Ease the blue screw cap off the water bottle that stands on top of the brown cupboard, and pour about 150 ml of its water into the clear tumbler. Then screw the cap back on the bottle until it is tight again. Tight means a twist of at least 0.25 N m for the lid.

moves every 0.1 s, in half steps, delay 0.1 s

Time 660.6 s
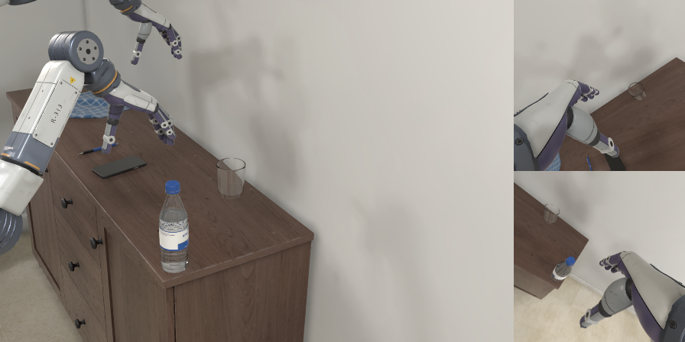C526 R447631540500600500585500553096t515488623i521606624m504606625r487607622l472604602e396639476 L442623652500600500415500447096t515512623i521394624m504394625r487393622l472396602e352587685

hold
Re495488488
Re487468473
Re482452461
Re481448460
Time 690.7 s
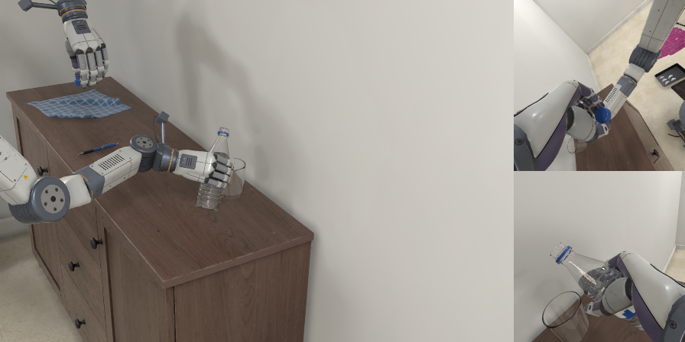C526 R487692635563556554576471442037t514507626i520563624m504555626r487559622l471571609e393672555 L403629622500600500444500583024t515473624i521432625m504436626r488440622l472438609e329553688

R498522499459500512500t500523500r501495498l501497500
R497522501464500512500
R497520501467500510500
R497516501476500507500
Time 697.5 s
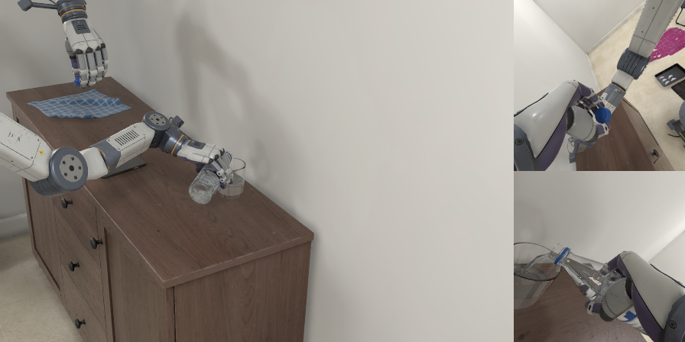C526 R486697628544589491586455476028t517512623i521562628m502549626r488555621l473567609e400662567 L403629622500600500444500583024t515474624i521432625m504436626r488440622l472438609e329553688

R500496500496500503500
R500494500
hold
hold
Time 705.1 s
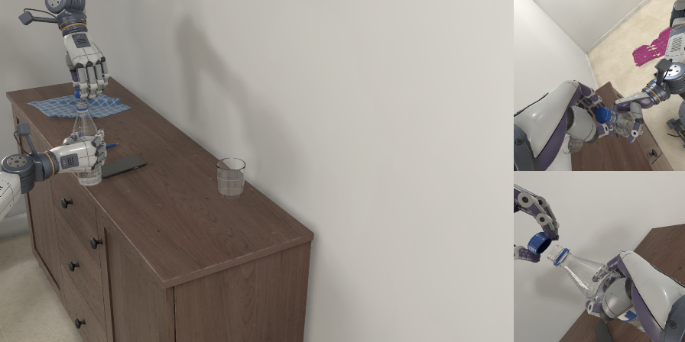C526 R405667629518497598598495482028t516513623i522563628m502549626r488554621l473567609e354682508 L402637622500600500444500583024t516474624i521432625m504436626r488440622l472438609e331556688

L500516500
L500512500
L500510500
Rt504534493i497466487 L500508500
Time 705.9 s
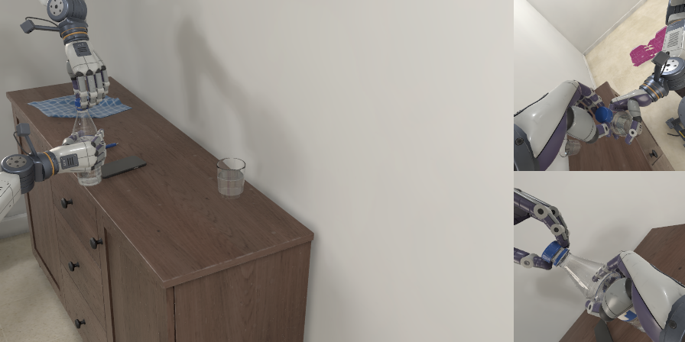C526 R405667628518497598598495482028t517513623i522563628m502549626r488554621l473567609e353682508 L402642622500600500449500586024t516474624i521432625m504437625r488440622l472438609e333560690

L500504500500588500500t499492499i500507499m500502499
L500504500502600501500t499491499
L499502497502608501500t499490498i499508498m500503499
R501498498500496500500 L499502497499610502500i499508498
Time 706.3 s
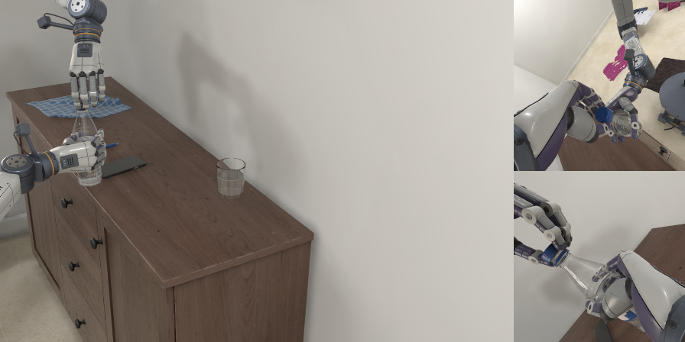C526 R405668629518497598598495482028t516513623i522563628m502549626r488554621l473567609e353682508 L402642622501600500498500600023t516473624i522432625m504437625r488440622l472438609e341575692

R498498499499490502500 L499504497499610502500
R497498501499482502500 L498504499501608503500
R497498501500478500500 L498502499502608501500
R498498499500476500500 L498502499502610501500
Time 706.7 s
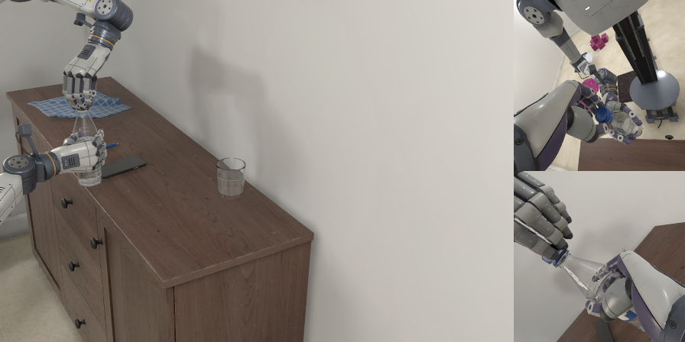C526 R404668629513497599599496487028t516513623i522563628m502549626r488554621l473567609e356682506 L402642621500600500564500577023t515473624i521432625m504437625r488440622l472438609e354584682

R498498499500478500500 L498504499502610501500
R497498501500478500500 L498502499502608501500e540518435
R496498500500476500500 L499502502502608501500
R496498500498476499500 L499502502502608501500e520490450
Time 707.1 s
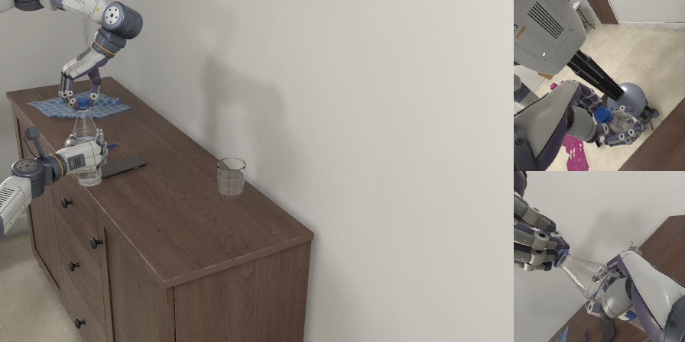C526 R404667629498497600600495502028t517513623i522563628m502549626r488554621l473567609e363679502 L402642621500600499599500515023t515473624i521432625m504437625r488440622l472438609e363586668

R496498500498476499500 L499502502503608499500e510462456
R496498500500478500500 L499502502503610499500e502454467
R496496500500478500500 L499502502503610499500
R495498502500478500500 L499502502502608501500
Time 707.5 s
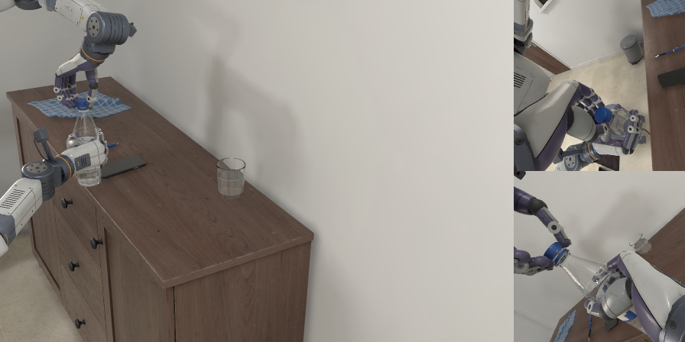C526 R403668629482497598598496518028t518513623i522563628m502548626r488554621l473567609e370675499 L402642621500600500585499447023t515473624i521432625m504437625r488440622l472438609e365581661

R496498500498478499500 L501502503500606500500
R497498501499478497500 L501504503500608500500e488494527
R497498501499478497500 L501502503500608500500
R496498500501480498500 L499502502501606498500e475480539
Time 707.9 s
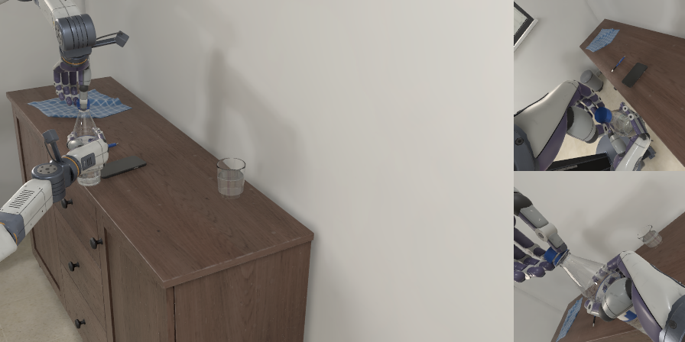C526 R401667629468497595595496531028t518513623i522563628m502548626r488554621l473567609e374673497 L401642622500600499530499405023t514473624i521433625m504437625r488440622l472438609e364577662

R496498500500486500500 L501502503501590498500e468452526
L500502500501568498500e471450516
L500502500500538500500
L500502500500516500500m500499500
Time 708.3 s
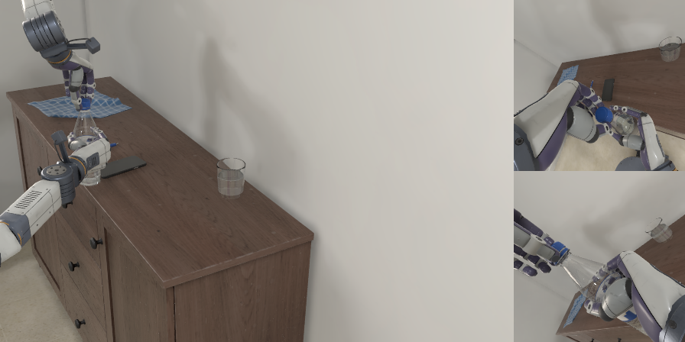C526 R401667629459497591591497541028t518513623i522563628m502548626r488554621l473567609e375673497 L401643622500600500471500404023t518474624i521432625m504439625r488440622l472438609e358571667

Rt502533494i497465487m503490495 L502502501
hold
Lt497489497m500501499
R498500499499500497500 Lt498479494i500513497m500504499
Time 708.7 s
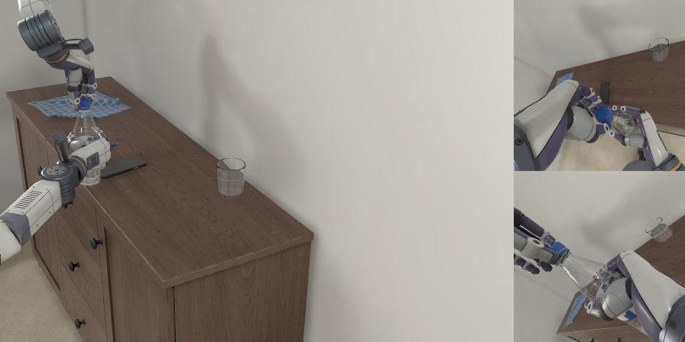C526 R401667629459496591591497541030t518513623i522567629m504549626r488554621l473567609e375673498 L401643622500600500465500407024t517474624i521432625m504437625r488440622l472438609e357569668

Lt500466487i500520494m501508497
L500502500500512500500t502461482i500523491m501509496
L502502501500534500500t503460482i499525491m501511496r500502500l500501500
R498498499 L502500501500552500500l500502500
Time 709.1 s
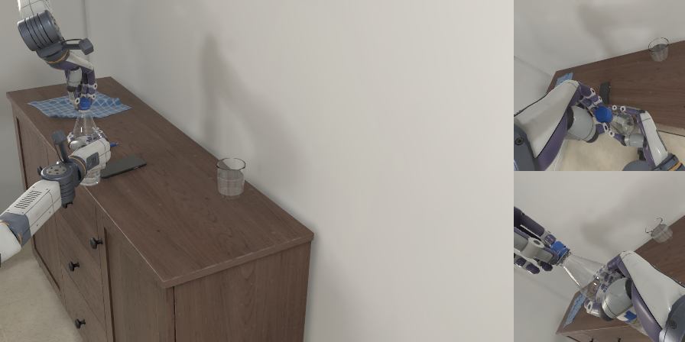C526 R401667629459497591591496541030t518513623i521568629m505549626r488553621l473567609e375673497 L401643622500600500463500407021t516472624i522433625m504438625r488440622l472438609e357569669

L500500500500560500500t502462483i498526490
L500500500498562499500t500462482
L500502500498562499500
L502502501500550500500t495462482i500527490m501507497
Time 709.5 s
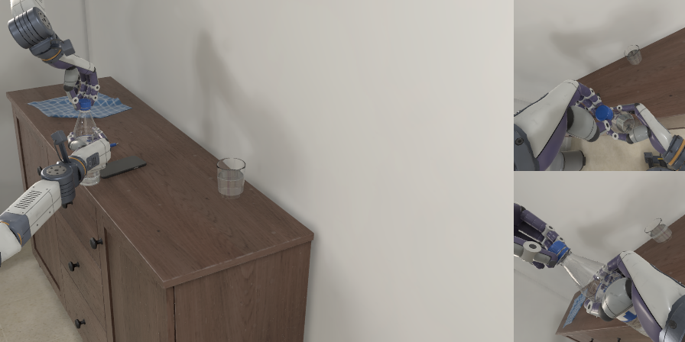C526 R401667629460497591591497540030t519513623i521568629m505549626r488554621l473567609e375673497 L401643622500600500433500426019t522471624i520432626m504441625r488442622l472440609e353569675

L500500500500528500500
Lt491463482i502528489
Lt489463482
hold
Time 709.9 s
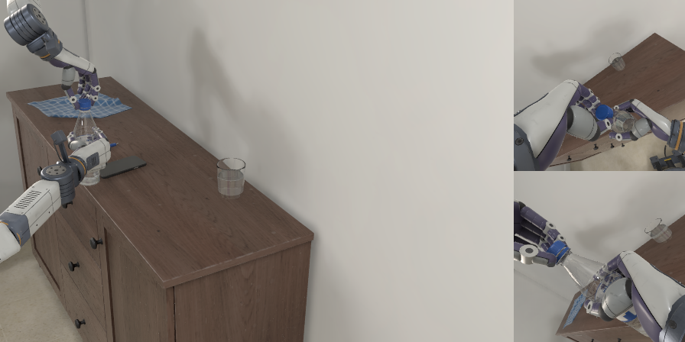C526 R401667629460497592592497540030t519513623i521567629m505549626r488554621l473567609e374673497 L401643622500600500418500442018t524470624i518431625m504442624r488442622l472440609e349569680

Lt495471489i498522493m500504498
Lt497490497i498507498m500502499
Lt502501500i499499500m500499500r500499500l500499500
Rt500533494m500491496 Lt501503500i500497500m500497500r500496500l500496500
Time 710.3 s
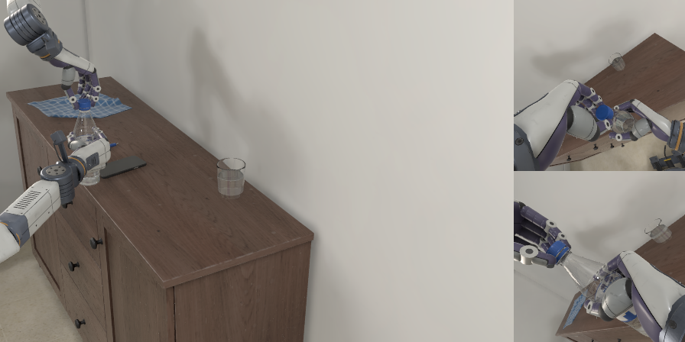C526 R401667629460496592592496540030t519513623i521567629m505549626r488554621l473567609e374673497 L401643622500600500419500442020t523471624i521431626m504441624r488442622l472440609e349569680

Lt500504500i500495500m500495500r500494500l500494500
Lt495515499i499484499m500481500r500480500l501484501
Rt502533494m499489495r500497499 Lt492519499i500487499m501480500l500484501
Lt492514500i500493500m500482501l500486500
